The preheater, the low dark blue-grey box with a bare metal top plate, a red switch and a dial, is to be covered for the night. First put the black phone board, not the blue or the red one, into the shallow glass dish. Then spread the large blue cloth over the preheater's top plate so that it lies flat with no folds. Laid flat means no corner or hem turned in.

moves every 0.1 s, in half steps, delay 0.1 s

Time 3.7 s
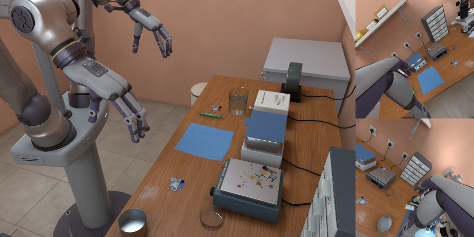C533 R464583375500600500593500463105t516488636i528615637m505616638r482616634 L471586495499600500407499538106t517512636i528385637m506384638r482384634

hold
Rt508504502i500504499m500501500
Rt541529501i502517492m500512499r500505499
Rt563562485i503527485m500527494r498516494
Rt553588463i504536472m500541482r497526488
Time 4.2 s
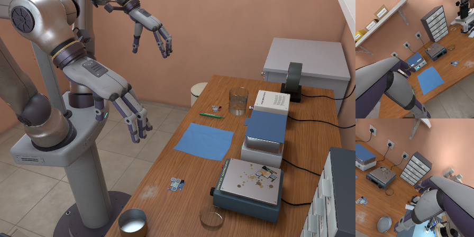C533 R464583375500600500593500463097t560517635i530632629m505630636r482623632 L471586495499600500407499538106t517512636i528385637m505384638r482384634

Rt509593449i503525478m500538477r496535478
Rt482564462m500520486r497526480
Ri501505494m500511490r499510491
Rt488509497i500499501m500504496
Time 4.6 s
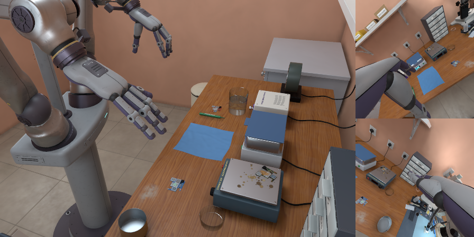C533 R464583375500600500593500463036t569609584i533657607m505666615r478657611 L471586495499600500407499538106t517512636i528385637m506384638r482384634

Rt496502500i498483513m500493506r500496504
Rt502498502i496461520m500468519r502480513
Rt501497503i495452514m500450519r504459517
Rt507494503i496464506m500453511r505451511
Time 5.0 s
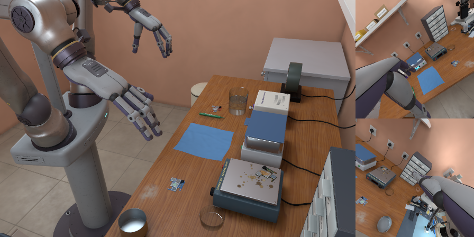C533 R464583375500600500593500463002t567609586i529620627m505636632r481633626 L471586495499600500407499538106t517512636i528385637m506384638r482384634

Rt506495501m500471503r503463502
Rt503497501i499491499m500486499
Rm500492498
Rr500498499
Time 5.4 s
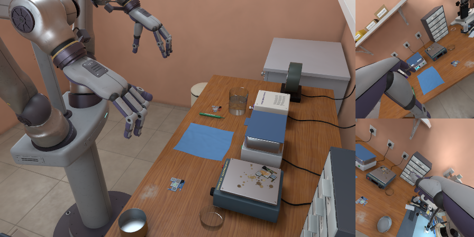C533 R464583375500600500593500463000t571605588i527599626m505605634r484597628 L471586495499600500407499538106t517512636i528385637m506384638r482384634

R513510506498498499500
R535524516496494499500
R559538526494488500500i500499500
R573550534494484500500
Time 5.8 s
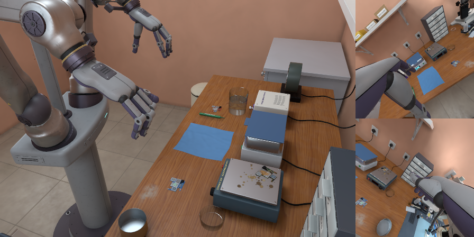C533 R471588378500600498594499467000t571605588i527598626m506603633r484596627 L471586495500600500407499538106t517512636i528385637m505384638r482384634

R580554539492484498500
R580554537492484498500
R582556538492484498500
R582558538492484498500
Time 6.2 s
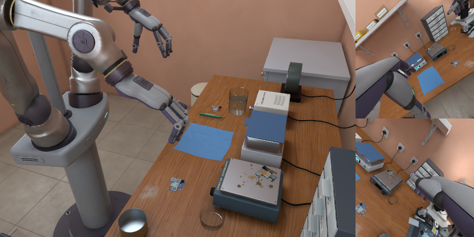C533 R489600386501600492598497479000t571605588i527598626m506603633r484596627 L471586495500600500407499538106t517512636i528385637m505384638r482384634

R582554538492484498500
R582556538492484498500
R582556538490484497500
R580554537490484497500
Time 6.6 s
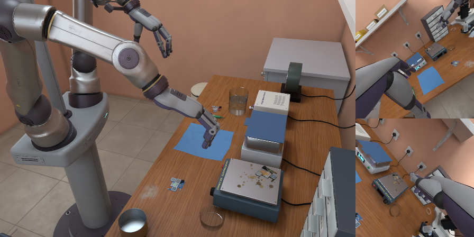C533 R506612394504599487600495492000t571605588i527598626m506603633r484596627 L471586495500600500407500538106t517512636i528385637m506384638r482384634

R582556538492484498500
R582556538493484496500
R582554538493482496500
R580554537492482498500
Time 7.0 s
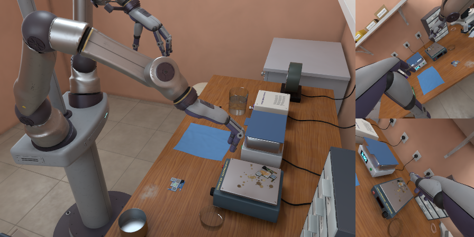C533 R524624403507598482600494505000t571605588i527598626m506603633r484596627 L471586495500600500407500538106t517512636i528385637m505384638r482384634

R583556536490484497500
R583556536490484497500
R581554535492484498500
R579554534492484498500
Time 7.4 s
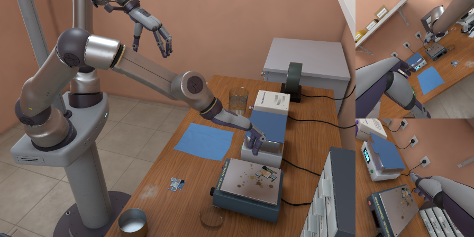C533 R542636411511597477598493517000t571605588i527598626m506603633r484596627 L471586495500600500407500538106t517512636i528385637m505384638r482384634

R570556525494486498500
R557556512494490498500
R542554499496492499500
R532546494
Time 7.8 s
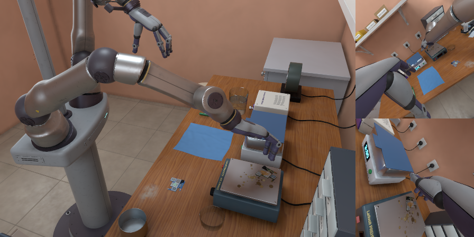C533 R555648414513596474596494526000t571605588i527598626m506603633r484596627 L471586495500600500407500538106t517512636i528385637m506384638r482384634

R521534494499498497500
R509514499
hold
hold
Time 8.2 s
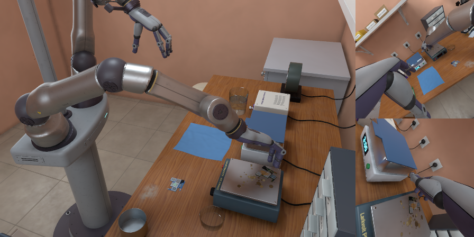C533 R557653413514595474596493527000t571605588i527598626m505603633r484596627 L471586495500600500407499538106t517512636i528385637m505384638r482384634

hold
R504506499
R511518499
R511526499
R505526497
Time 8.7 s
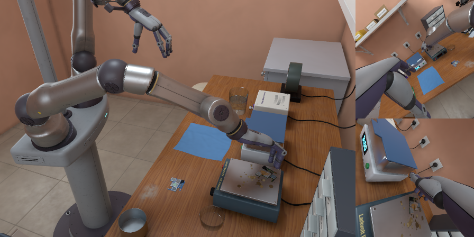C533 R559655413515595474596493527000t571605588i527598626m506603633r484596627 L471586495500600500407499538106t517512636i528385637m506384638r482384634

R501522498
R498516499
R493512496
R485510489m500501502
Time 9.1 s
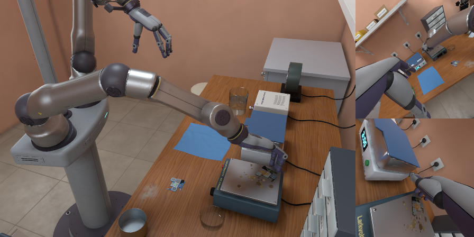C533 R559657413516595474596491527000t571605588i527598626m506602632r484596627 L471586495500600500407499538106t517512636i528385637m506384638r482384634

R478508484499506504500
R477508482499510504500
R473510481499514504500
R470510484499516502500i500498500
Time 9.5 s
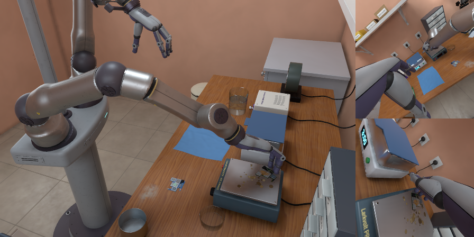C533 R556657410515595473597492523000t571605588i527599626m505605633r484596627 L471586495499600500407499538106t517512636i528385637m506384638r482384634

R467510485501516503500m500497500
R466510487501516503500i500498500
R464510488499516502500i500498500m500496500
R464510488499516502500
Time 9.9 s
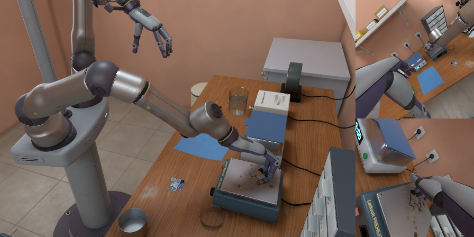C533 R550657408511595472599492512000t571605588i527599626m506604633r484596627 L471586495499600500407499538106t517512636i528385637m505384638r482384634

R465508491501514503500i500498500m500496500
R466508493501514503500
R470508494501512504500i500498500
R474508496
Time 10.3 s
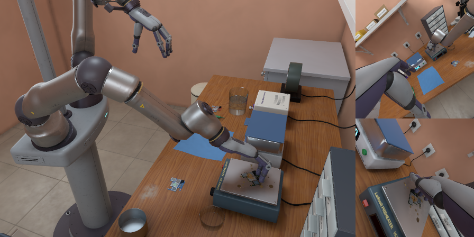C533 R543658406509595471600491501000t571605588i527598626m506602633r484596627 L471586495499600500407499538106t517512636i528385637m505384638r482384634

R482502498
R494492498
R503478499509498505500
R514452496510484508500i500501500m500501500
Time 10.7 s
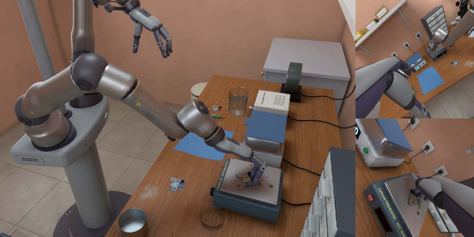C533 R541656405506596472600493500000t571605588i527597626m506600633r484596627 L471586495499600500407499538106t517512636i528385637m506384638r482384634

R540408469495480503500m500502500
R533400420483490507500
R488468448498482518500i500501500
R462542546548492516500m500501500
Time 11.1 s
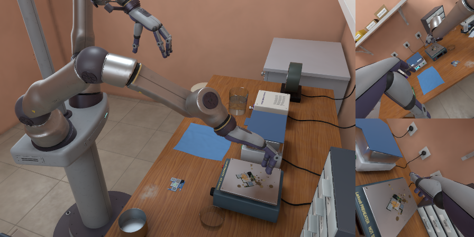C533 R546640394505595470600498509000t571605588i527597626m506602633r484596627 L471586495500600500407499538106t517512636i528385637m505384638r482384634

R475546576555506505500
R491518539527508501500
hold
hold
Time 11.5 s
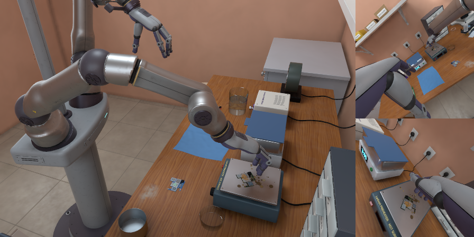C533 R541647405502600495600499509000t571605588i527598626m506603633r484596627 L471586495499600500407499538106t517512636i528385637m505384638r482384634

hold
Rt503497502i500501502m500499500
Rt512473518i500506508m500484499r501493500
Rt504439538i501511511m500462492r502477497
Rt471412544i501510509m500448477r504449479
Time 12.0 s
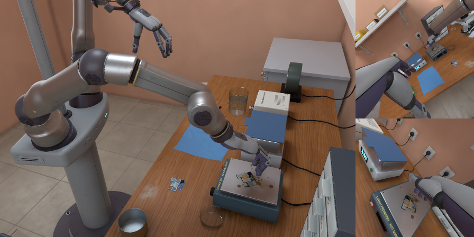C533 R541647405501600495600499509000t580589600i527603632m506592633r484591627 L471586495499600500407499538106t517512636i528385637m505384638r482384634

Rt441413529i500506504m500457473r504448468
Rt448448511i500503501m500474476r502466472
Rt471472498i500504500
Rt487488497m500495493r500495491
